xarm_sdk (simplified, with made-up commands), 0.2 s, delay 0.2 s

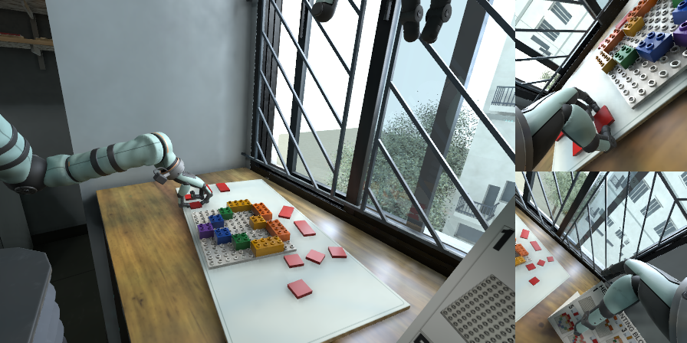R 469 -170 403, 0 0 -100, 100 0 0, 81, tips 13 -10 103, 18 89 104, 3 90 105. L 473 349 6, 0 1 -100, -100 0 0, 16, tips 14 -20 90, 14 -61 90, 6 -37 57. Camera 296 -316 356, 47 82 -33, 88 -48 5
right.set_servo_cartesian([469.5, -170.1, 402.5, -179.9, 0.0, 90.0])
right.set_gripper_position(850)
right.move_thumb(12.6, -10.3, 103.3)
right.move_index(17.8, 89.0, 104.3)
right.move_middle(3.4, 89.6, 105.3)
left.set_servo_cartesian([473.0, 349.1, 5.9, 179.9, 0.7, -89.9])
left.set_gripper_position(172)
left.move_thumb(13.6, -20.0, 90.0)
left.move_index(13.8, -61.2, 90.4)
left.move_middle(5.6, -36.6, 56.8)

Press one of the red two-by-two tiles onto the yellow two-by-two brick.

right.set_servo_cartesian([469.5, -169.7, 402.6, -179.9, 0.0, 90.0])
left.set_servo_cartesian([472.0, 349.2, 4.1, 179.6, 0.8, -89.9])
left.set_gripper_position(12)
left.move_thumb(14.6, -23.0, 89.9)
left.move_index(14.2, -56.2, 89.6)
left.move_middle(5.2, -37.7, 53.2)
